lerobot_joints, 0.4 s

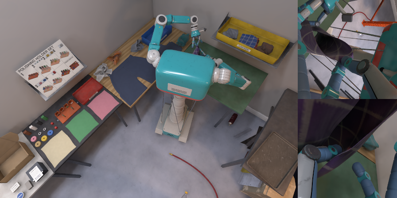R joints 25 47 -50 115 54 -20 85, 429 -76 1011, 46 82 -34, 87 -49 -1, 26, tips 0 -20 123, 92 0 112, 0 19 123, -93 0 112. L joints 104 33 -92 79 -28 72 -54, 386 -28 1200, -50 -44 -75, -12 -82 56, 0, tips 0 -2 122, 83 0 119, 0 -8 128, -85 0 117. Torso joints 578. Base. Camera -792 -85 2350, 40 22 -89, 35 -93 -8
{"right_j1.pos": 24.5, "right_j2.pos": 47.4, "right_j3.pos": -50.2, "right_j4.pos": 115.4, "right_j5.pos": 53.9, "right_j6.pos": -20.1, "right_j7.pos": 84.8, "right_grip.pos": 20, "right_thumb_x.pos": 0.0, "right_thumb_y.pos": -19.8, "right_thumb_z.pos": 123.3, "right_index_x.pos": 92.3, "right_index_y.pos": 0.0, "right_index_z.pos": 111.9, "right_middle_x.pos": 0.0, "right_middle_y.pos": 19.3, "right_middle_z.pos": 123.2, "right_ring_x.pos": -92.7, "right_ring_y.pos": 0.0, "right_ring_z.pos": 111.6, "left_j1.pos": 103.9, "left_j2.pos": 32.9, "left_j3.pos": -91.7, "left_j4.pos": 79.3, "left_j5.pos": -27.6, "left_j6.pos": 72.0, "left_j7.pos": -53.9, "left_grip.pos": 0, "left_thumb_x.pos": 0.0, "left_thumb_y.pos": -2.4, "left_thumb_z.pos": 122.0, "left_index_x.pos": 83.5, "left_index_y.pos": 0.0, "left_index_z.pos": 118.6, "left_middle_x.pos": 0.0, "left_middle_y.pos": -8.4, "left_middle_z.pos": 127.9, "left_ring_x.pos": -85.1, "left_ring_y.pos": 0.0, "left_ring_z.pos": 117.5, "t1.pos": 578.3, "forward.pos": 0.0, "left.pos": 0.0, "turn_left.pos": 0.0}

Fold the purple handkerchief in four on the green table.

{"right_j1.pos": 27.9, "right_j2.pos": 50.1, "right_j3.pos": -56.1, "right_j4.pos": 112.7, "right_j5.pos": 60.1, "right_j6.pos": -14.2, "right_j7.pos": 80.2, "right_grip.pos": 21, "right_thumb_x.pos": 0.0, "right_thumb_y.pos": -20.1, "right_thumb_z.pos": 123.3, "right_index_x.pos": 95.5, "right_index_y.pos": 0.0, "right_index_z.pos": 108.7, "right_middle_x.pos": 0.0, "right_middle_y.pos": 19.8, "right_middle_z.pos": 123.7, "right_ring_x.pos": -95.3, "right_ring_y.pos": 0.0, "right_ring_z.pos": 109.2, "left_j1.pos": 103.9, "left_j2.pos": 32.9, "left_j3.pos": -91.7, "left_j4.pos": 79.3, "left_j5.pos": -27.6, "left_j6.pos": 72.0, "left_j7.pos": -53.9, "left_grip.pos": 0, "left_thumb_x.pos": 0.0, "left_thumb_y.pos": -15.1, "left_thumb_z.pos": 113.3, "left_index_x.pos": 84.4, "left_index_y.pos": 0.0, "left_index_z.pos": 118.2, "left_middle_x.pos": 0.0, "left_middle_y.pos": 20.7, "left_middle_z.pos": 109.5, "left_ring_x.pos": -85.1, "left_ring_y.pos": 0.0, "left_ring_z.pos": 117.6, "t1.pos": 578.3, "forward.pos": 0.0, "left.pos": 0.0, "turn_left.pos": 0.0}
